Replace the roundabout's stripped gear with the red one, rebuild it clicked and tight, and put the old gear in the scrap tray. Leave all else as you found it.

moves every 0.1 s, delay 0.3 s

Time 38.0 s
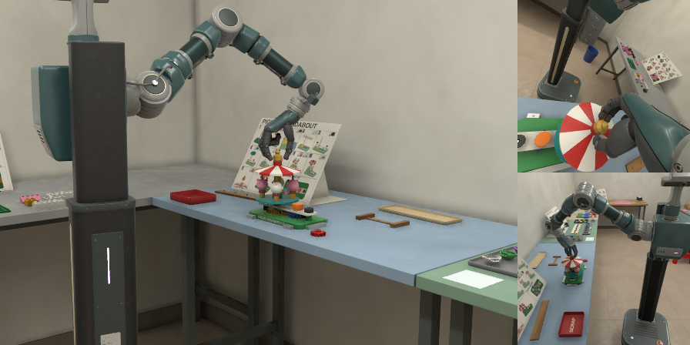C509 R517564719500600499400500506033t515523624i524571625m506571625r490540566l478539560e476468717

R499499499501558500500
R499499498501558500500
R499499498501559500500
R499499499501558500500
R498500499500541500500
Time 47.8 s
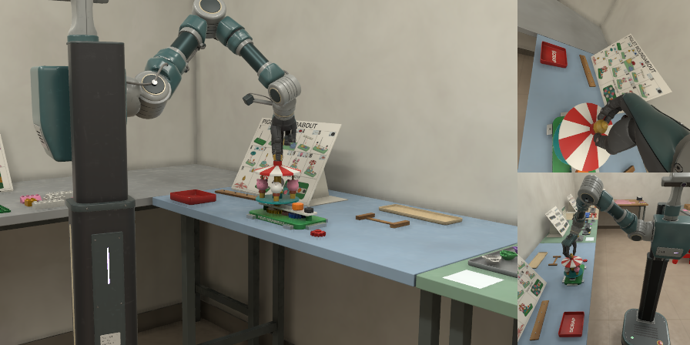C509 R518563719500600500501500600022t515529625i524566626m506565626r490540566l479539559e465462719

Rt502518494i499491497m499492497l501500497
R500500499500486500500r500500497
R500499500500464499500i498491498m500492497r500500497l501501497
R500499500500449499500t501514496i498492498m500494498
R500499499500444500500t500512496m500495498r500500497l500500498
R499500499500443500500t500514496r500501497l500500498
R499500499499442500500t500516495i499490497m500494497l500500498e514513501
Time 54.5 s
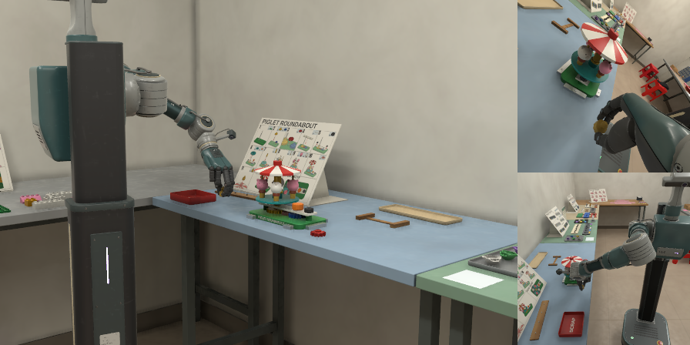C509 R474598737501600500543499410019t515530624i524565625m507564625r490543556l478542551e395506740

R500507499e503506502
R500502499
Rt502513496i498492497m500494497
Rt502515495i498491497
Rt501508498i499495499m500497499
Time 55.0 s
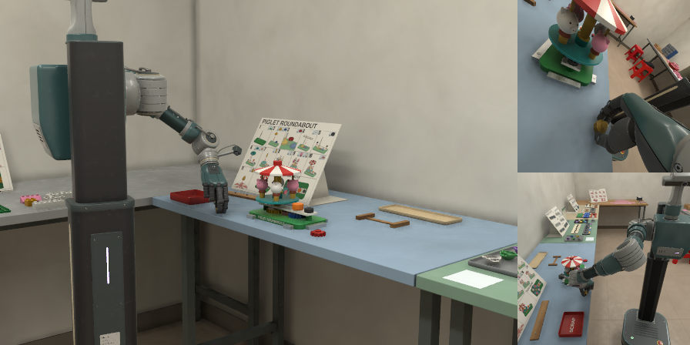C509 R473607736501600500532500405019t514530624i524565625m506564625r490543556l478542551e398510742

Rt500500501i501500500m500500501
Rt500499500i501501500m500501500
Rt500498500i500502500m500502500
Rt500497500i500502500m500502500
Rt500496500i500503500m500503500
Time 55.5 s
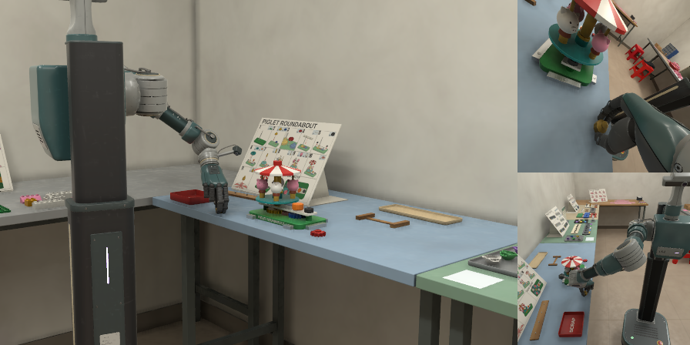C509 R473607736501600500532500405021t514530624i524566625m506565626r490543556l478542551e398510742

Rt501488500i500509500m500509500r500498503l500499503
Rt501484500i499513500m500513500r500499503
Rt501484500i499513500m500513500r500498506l501498506
Rt501488500i499509500m500509500r500499504l500499503
Ri500506500
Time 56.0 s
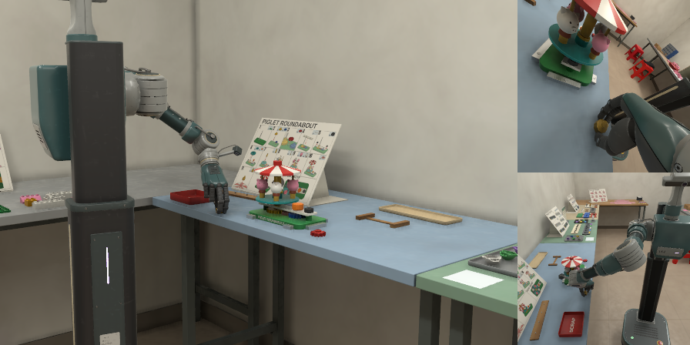C509 R473607736501600500532499405032t514525624i524571625m506571625r490542558l478541552e398511742

Rt500502501i500502501m500502501r500499504l501499504
Rt500512500i500496500m500497500r500500503l501499503
Rt501519499i500492500m500493500r500500499l501500499
Rt501522497i500490499m500491499
Ri500493499m500493499r500500497
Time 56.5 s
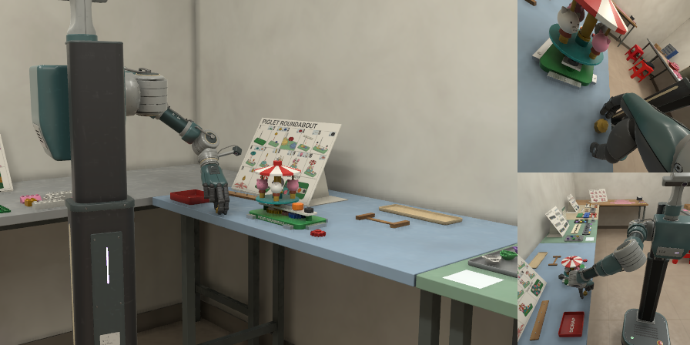C509 R473607736501600499532499405054t515512624i523581625m506581625r490540564l479539558e398511742

R499501499t500504499i500494499m500495499r500500497l501501498
Rt499485502i501503501m500504501r500500502l500499502
R499493500t499482502i501505501r500500505
R499481500t499487502i500506501
R501469498501502500500i500502500l500500502
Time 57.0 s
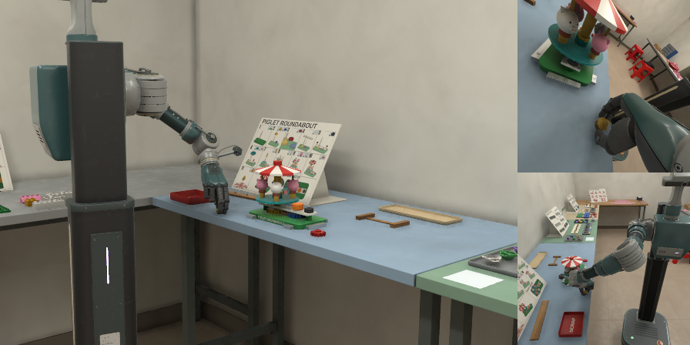C509 R473607736501600499532499405025t516532622i523572624m506571624r490540561l479540555e398511742

R503459495501507500500t500500501e503473497
R510456490501513500500t500501500i500499500e512471500
R519457484500518501500e522476504
R526460480500521501500e531481507
R531463479500522500500e537483507
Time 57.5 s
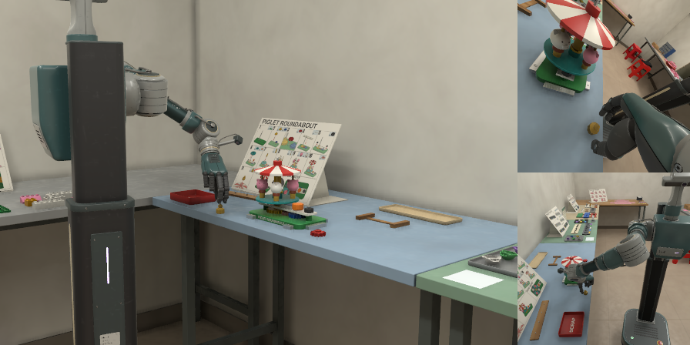C509 R474593735501600500525500403045t515517625i524577625m506576625r490540566l479538559e398500741

R535465480500522500500e542486507
R537467481500522500500e546491507
R539469483500518500500e547493505
R541471484500512500500e545493502
R542473487500506500500e542494499
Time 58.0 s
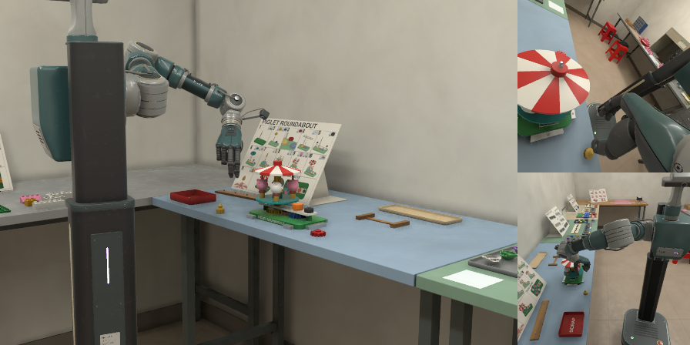C509 R490573726500600501487501401044t515517625i524576625m506576625r490540566l479539559e418491744

R542475490
R537483493e532511502
R527493496e522517504
R515499499e515512502
Re507504500
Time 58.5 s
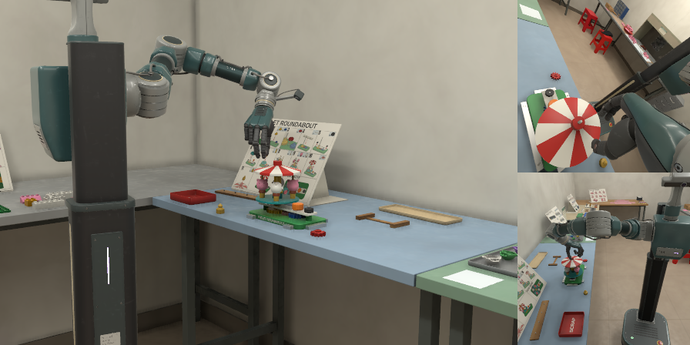C509 R512559719500600501471500404044t515517625i524576625m506576625r490540566l479539559e438489744

R500499498
hold
R500500499
Re501507502
Re499520506
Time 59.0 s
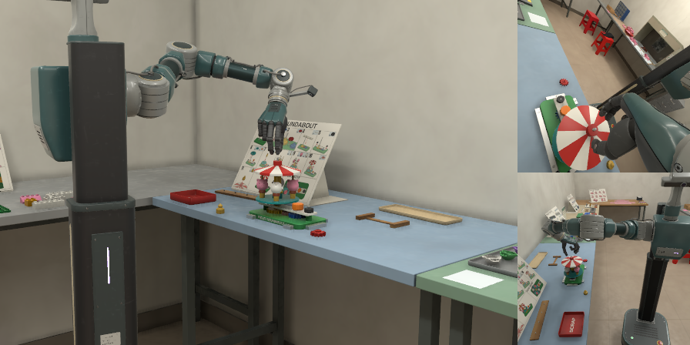C509 R517558719500600500472500404044t515517625i524576625m506576625r490540566l479539559e442492745

Re498530508
R499500499e499533507
Re501532505
Re500533504
hold
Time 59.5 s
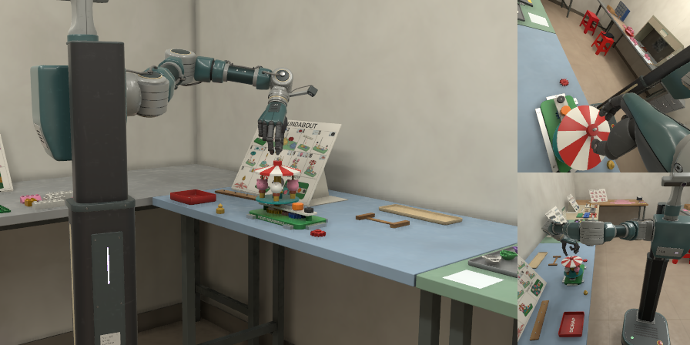C509 R518558719500600500472500404044t515517625i524576625m506576625r490540566l479539559e440502747

hold
hold
R500508498t500505500i500495500m500496500
R500517498
R501520498t500505500i500495500m500495500
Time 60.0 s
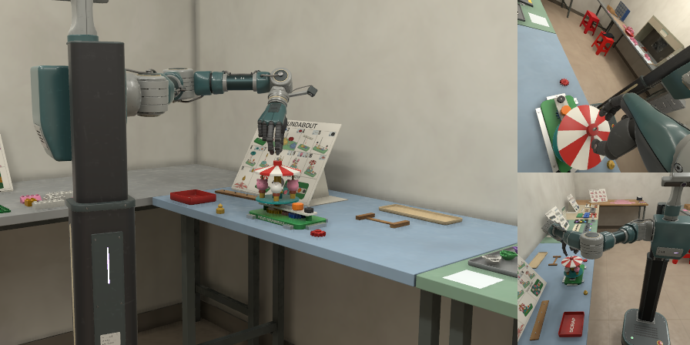C509 R518558719500600500472501404044t515517625i524576625m506576625r490540566l479539559e440510748

R501517498t500505500i500495500m500496500
R500510498t500504500i500495500m500496500
Rt500505500i500495500m500496500
Rt500505500i500495500m500496500
Rt500505500i500495500m500496500
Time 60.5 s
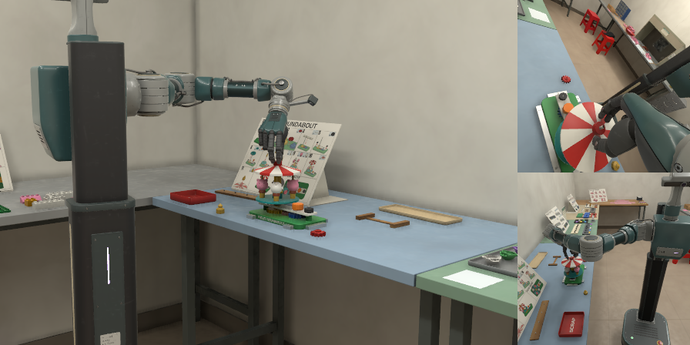C509 R518566719500600500472500404031t515524625i524569625m506570625r490540566l479539559e440514748

Rt500505500i500495500m500496500
Rt500500499m500496500
R499500499t500502499i500498499m501500500
Rt501509498i499496499m500498499r500500499l500501499
R499498499t501517496i499494498m500495498r500500497l501501498
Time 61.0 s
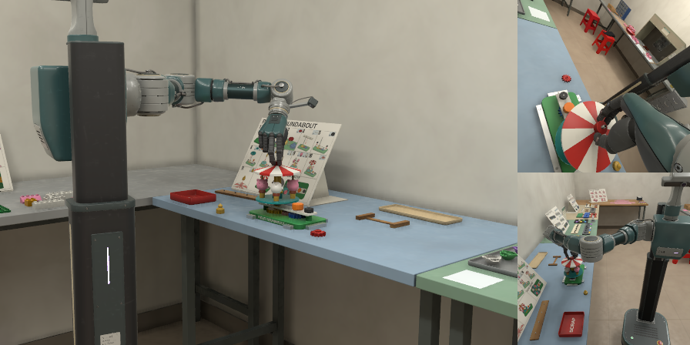C509 R518567719500600500472500404020t515529625i524563626m506564625r490540566l479539559e440514748

R500495499t502519494i498491497m499493497l501501497
R500489498m500492497r500500497
R499484498i498490497m500491497r500500497l500500498
R499477498t501517495r500500497l500500498
R500471499r500500497l500500498e502488499
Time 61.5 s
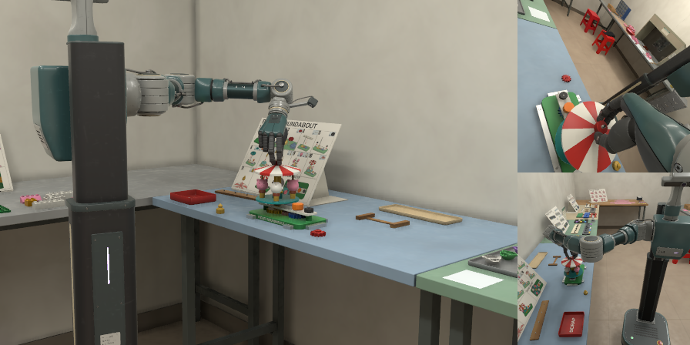C509 R518566719500600500472500404017t515531624i524562626m506564625r490540564l479540557e440514748

R504470498e507485498
R510475498r500500497l500501498e514488497
R526485496e531493494
R542496493e543500491
R551507487500499500500i499491497r499501498l500501498e551504487
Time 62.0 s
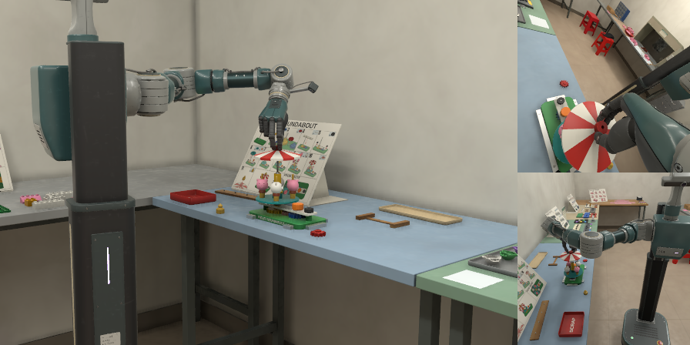C509 R519553719500600500472501404017t515531624i524561626m506564625r491540560l479540554e442508748

R551514483500497500500e549505484
R548518478500495499500e547507482
R545520475501494499500m499492496r500502499
R542523471501493499500
R540525467500493499500
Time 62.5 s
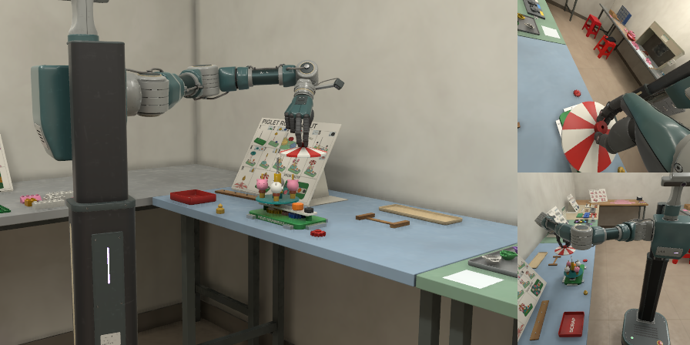C509 R542554713499600500474499403017t515531624i524561625m506564625r490541556l478542551e466509741

R536527464500493499500e533509478
R532527461501493499500
R528528459501493499500
R524529457500493499500
R520530455500493499500
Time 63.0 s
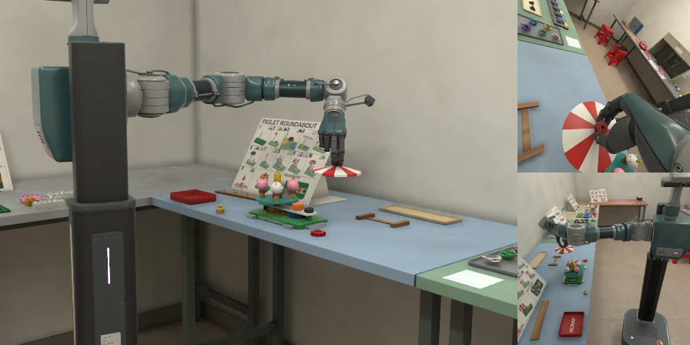C509 R564567697499600500486500401017t515531624i524561625m506564625r490543556l478542551e484513730

R516530454500494499500
R512532454
R508533456
R504534466
R501533477
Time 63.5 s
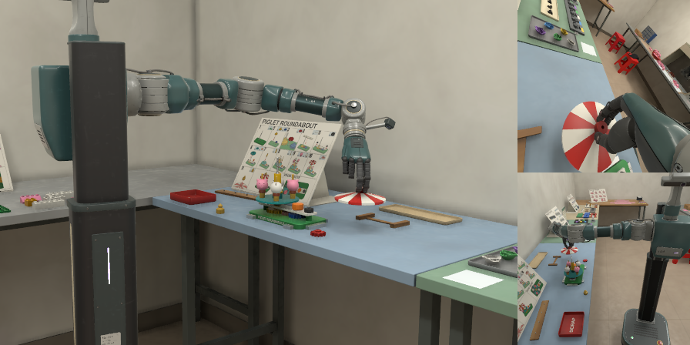C509 R575583674500600500497500400017t515531624i524561625m506564625r490543556l478542551e496518719

R498528489
R498521497
R498511501
R498503500
Rt503518494
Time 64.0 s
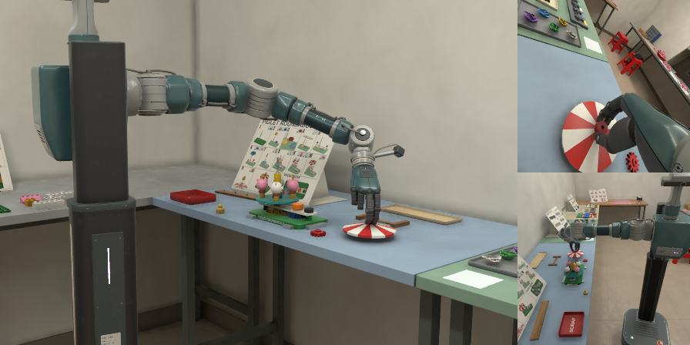C509 R578600661500600500497500400017t515531624i524561625m506564625r490543556l478542551e503520709

hold
Rt502513496i499494498m500494498
Rt501504499i499498499m500498499
Rt500499500i500501500m500501500
Rt500499500i500501500
Rt500499500i500502500m500502500
Rt500498500i500503500m500503500
Rt500495500i500509500m500506500r500499501l500499501
Rt500492500i500514501m500509501r500499502
R497500500i500513501r500498506l501498505
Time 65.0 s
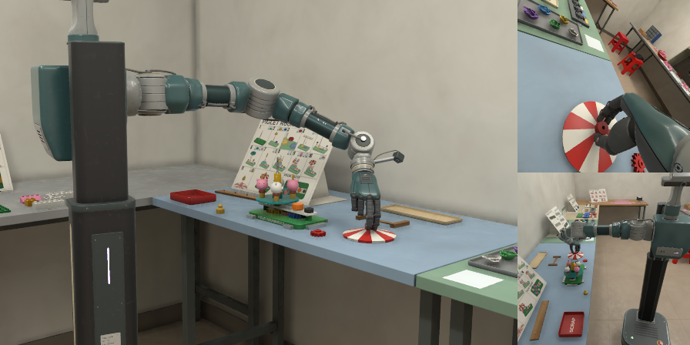C509 R578601661501600500497500400021t515528624i524562625m506566624r490543556l478542551e503520709

Ri500505500m501506501r500499504l501499504
Ri500499500m501504501
Ri500497500m501503500r500500502l500500502
R498496500
R498487500r500500502l500500502
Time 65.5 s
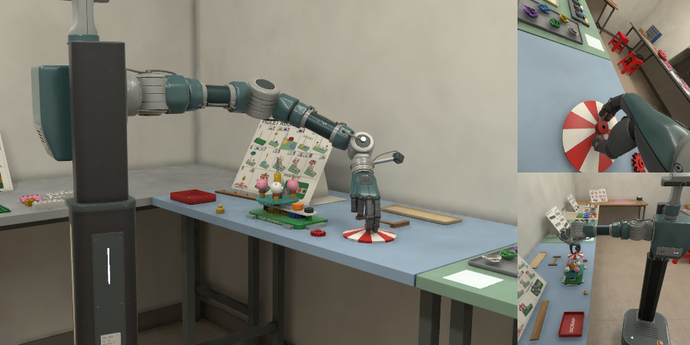C509 R578602661500600500497500400041t515520624i524575625m506576625r490541561l479540555e503520709

R497477500500498500500m500497500r500500502l500500502
R492473505500491500500m500496500r500500502
R486472511500482500500r500500502l500500502
R477471521500473500500r500500502l501500501
R470470528500466500500e458470540
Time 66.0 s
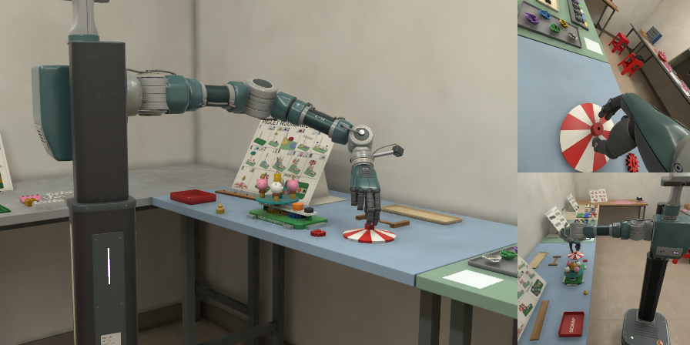C509 R577594661500600500503500400039t515520624i524573626m507575625r490541564l478539558e499519714

R466470532500462499500e456456535
R465471532500462499500
R466474530500464500500
R468478528500466500500
R473482523499471500500e482437484
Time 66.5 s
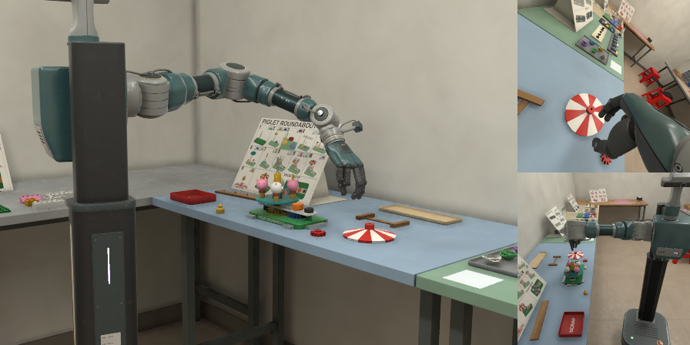C509 R562580676501600501559500419039t515520624i524573626m507574625r490541566l479539559e477502734

R479486517499477500500e491444475
R483489515500481500500e497451469
R483490514500482500500e495464476
R478488517500478501500e481488502
R470484525499470500500e465507524
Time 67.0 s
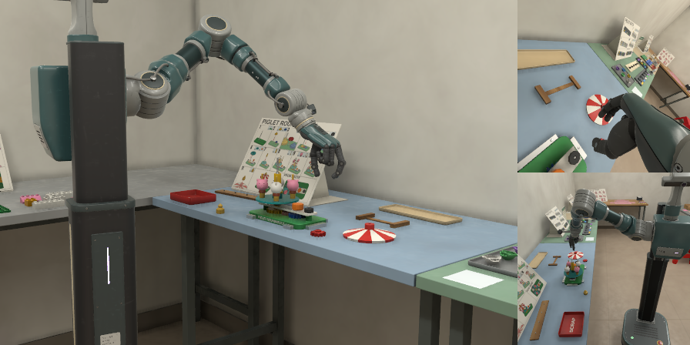C509 R549571689501600501590500456039t515520624i524573626m507574625r490541566l479539559e468469724

R465481533499464499500e459508524
R462480536500461499500e463500513
R462481534500461500500e469493504
R463483534500462500500e474489498
R466489531500465501500
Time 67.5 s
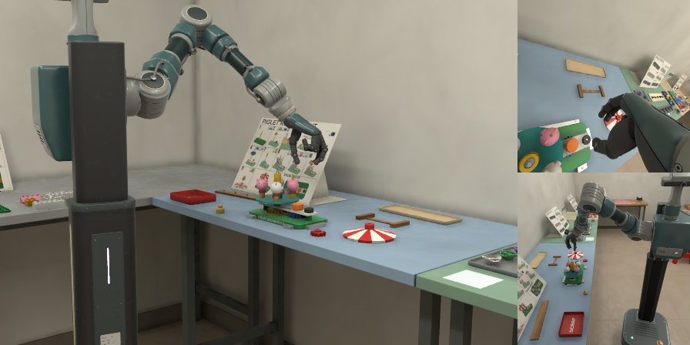C509 R534562703501600500600499509039t515520624i524573626m507574625r490541566l479539559e450467731

R473497525501472501500
R483508516501481501500
R492522507500490501500
R497530501
R499530499
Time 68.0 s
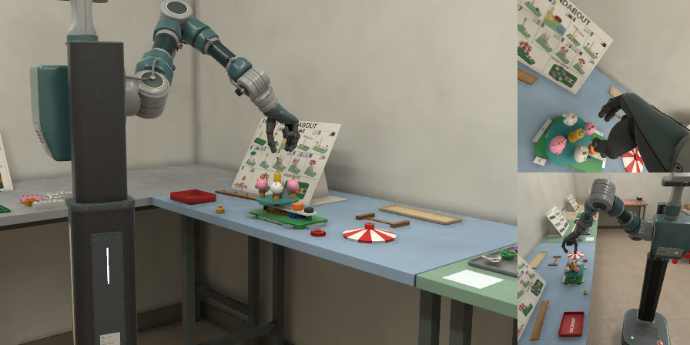C509 R519559718501600500580499560039t515520624i524573626m507574625r490541566l479539559e441464730

R499522498
R499510498
hold
hold
R499506499t500505500i500494500m500495500e507502499
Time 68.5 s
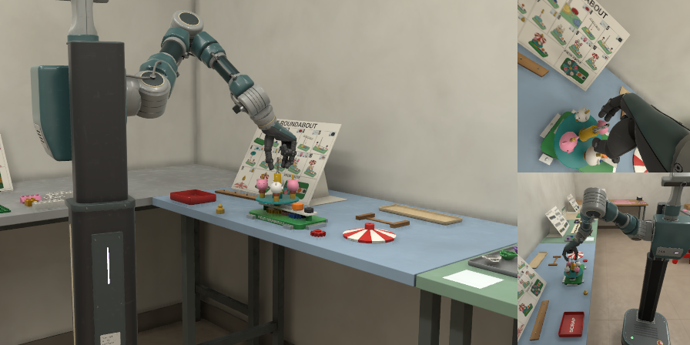C509 R518571719500600500578500562039t515520624i524573626m507574625r490541566l479539559e447472734

R498513498
R498515498t500505500i500494500m500495500
R498512498t500504500i500494500m500495500
R499507498t500504500i500494500m500495500
Rt500505500i500494500m500495500
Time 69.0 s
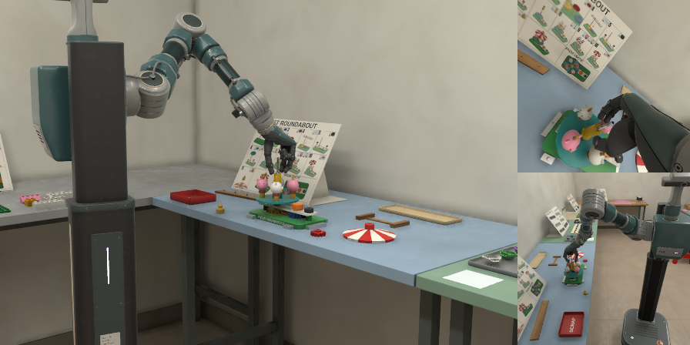C509 R518575718500600500578500562029t515524624i524567626m507569625r490541566l479539559e449474735

Rt500505500i500494500m500495500
Rt500505500i500499500m500495500
Rt500501500m500495500
Rt501507498i499494498m499497499
Rt502519493i498487496m499492496r500500498l500500498
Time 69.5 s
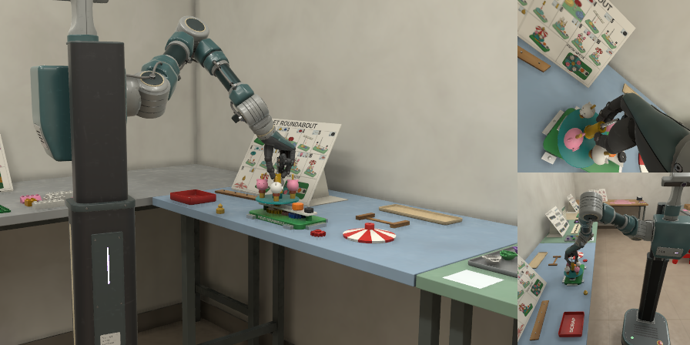C509 R518577718500600500578500562016t515530625i525561626m507561626r490541566l479539559e450475736

Rt503525491i497485495m499490494r500500497
R499497499l501500497
R499494499i497485495m499490496r500500497
R499492499t503525490i497484494m500490495r500500497l501500498
R499492498t503523492i497485495m500491496r500500497l500500498
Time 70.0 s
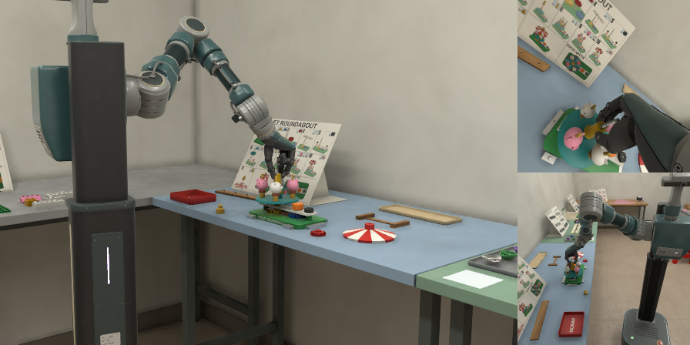C509 R518577718500600500578500562013t514532624i524560626m506559624r490541563l479539557e450475736

R499492498t504525490i497484494m500490495r500500497l500500498
R499493499t504528489i496483493m499488494l500500498
R499495499t505531486i496481492m499486493r500501497l500501498
Rt505532486l500501498
Ri495481492
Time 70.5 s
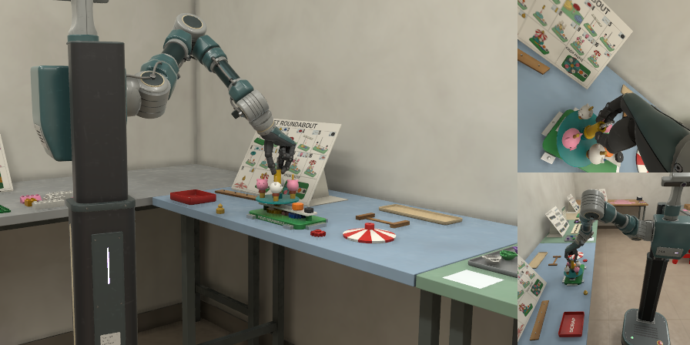C509 R517573718501600500578500562012t514532624i525560626m506559625r491540559l479540553e448473735

Rr499501499l500501499
R499500499
R499505498
R499510498t507532486i498480492r500501499
R499512498
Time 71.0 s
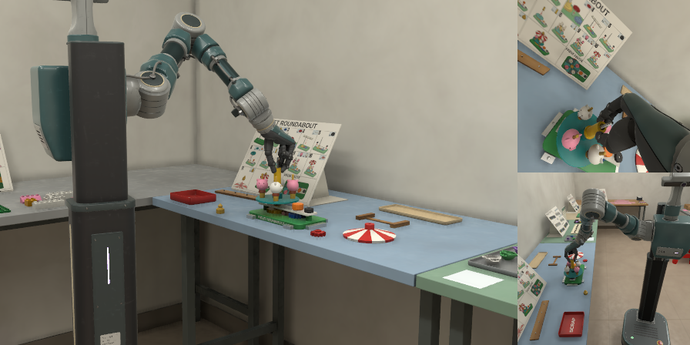C509 R517573718501600500578500562012t513532624i522560626m507559625r490542557l478541551e448473735

R499511498
R499509499
R499508499e509504499
R499508499e508503499
hold
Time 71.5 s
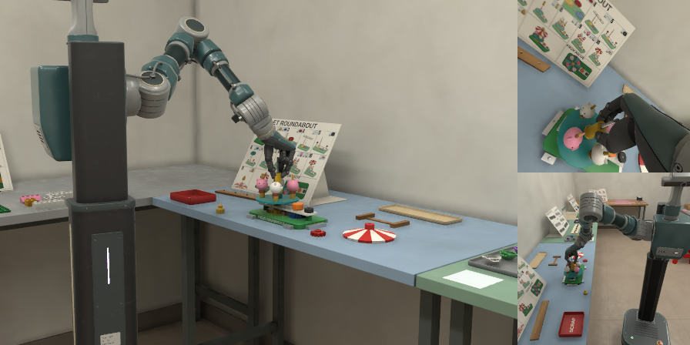C509 R518577718501600500578499562012t514533624i525560626m507559624r490543556l478541551e450476736

R498503499t504532485i496481492
R498500499
R499497499
R498493499
R498491499
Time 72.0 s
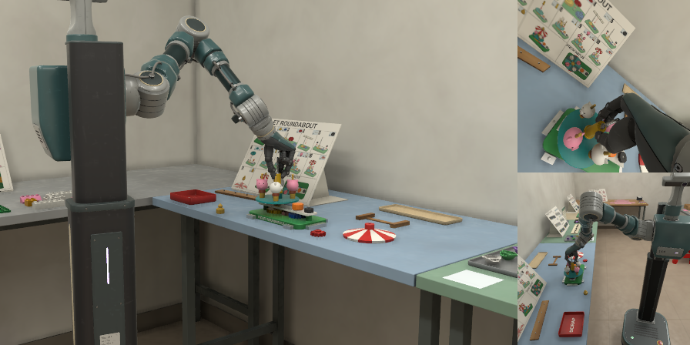C509 R518578718501600500578499562011t514533624i527559626m507559624r490543556l478541551e451475736

R499490498t508531486m499485492
R499491498
R499492499
hold
hold
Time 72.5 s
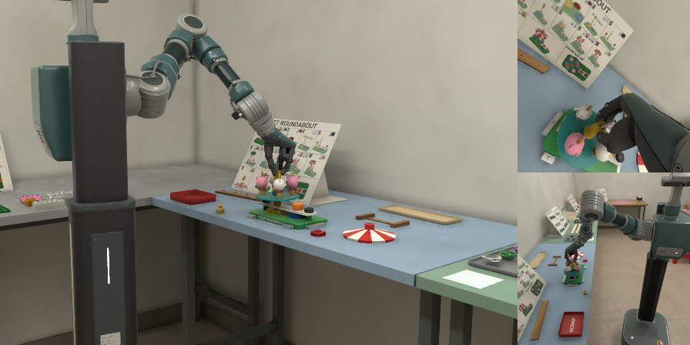C509 R518574718501600500578500562011t512533624i527558626m508560625r490543556l478541551e449473735

Rt509531486m497484492
hold
hold
R499499499t510531486i493481492m500487493
R499497499t510529487m500489494
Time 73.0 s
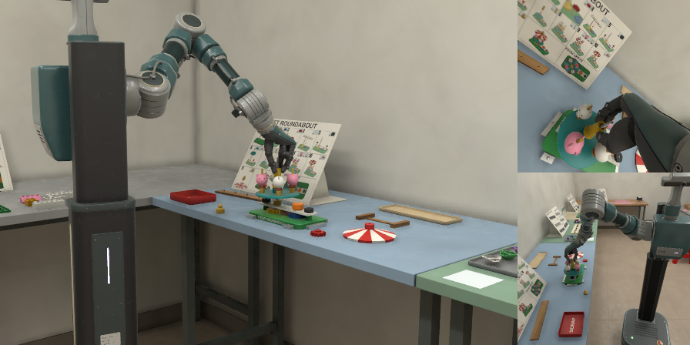C509 R518573718501600500578500562010t513534624i527559626m505558624r490543556l478541551e448473735

R499487499t509527489i494482493m500491495
R499476499t507524490i495483493m500492496
R498468499t505523491m501494497
R499465499t505522492i495483493m501495497e485479487
R499465498t504521492
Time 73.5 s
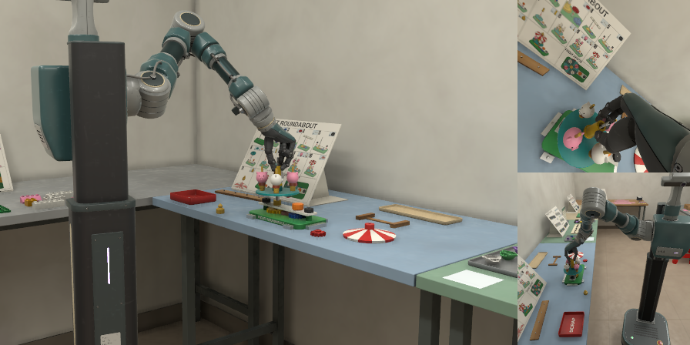C509 R518569718500600500578500562010t516533624i526561626m505556624r490543556l478541551e446470733

R500465498t503520493m500496498
R500466498t501520493i495483494
R499466499500499500500t501519493
R498468502500495500500
R495471508500489500500t500518494m501497499
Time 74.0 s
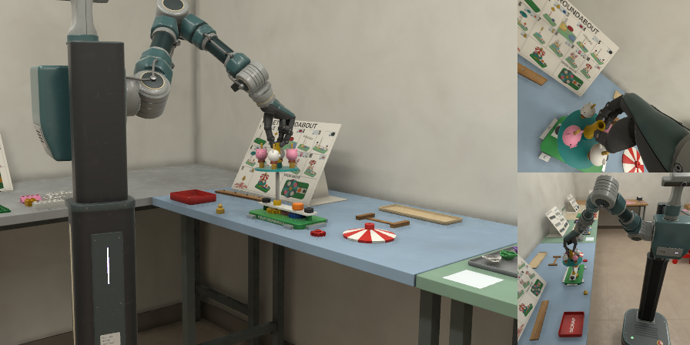C509 R517551718501600500578500562010t518533624i525562626m505556623r490543556l478541551e436460727

R488479521500480500500e493489488
R480487535500472500500e495490489
R476496543500467500500t499518494m500498499e499494493
R475506545500466500500e507498498
R476518543501465500500
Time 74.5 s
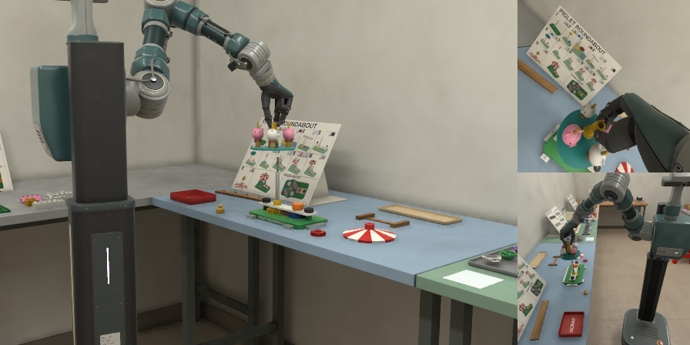C509 R513539727500600500558500581011t518533624i524562627m506555624r490543556l478541551e429454721

R478528539501465500500
R482538532501465500500
R486544526501465500500t499517493m501497498
R490549519501465500500e544524514
R492552513500465500500e546530514
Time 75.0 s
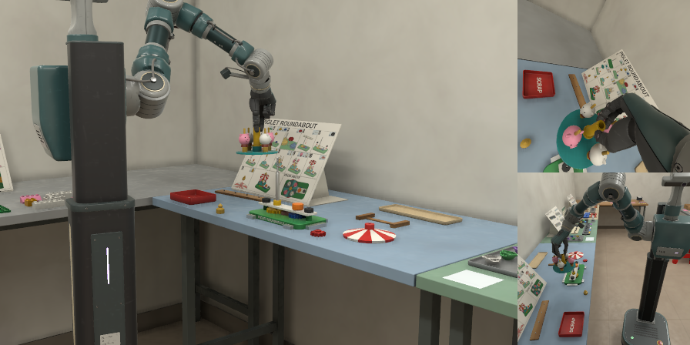C509 R501550749501600499498501600011t516533624i524562627m505556624r490543556l478541551e437456724

R494554508500465500500e544536515
R496553505501466500500e540540514
R498546502501473500500t499517495e533537511
R499537499500481500500
R499527498500489500500
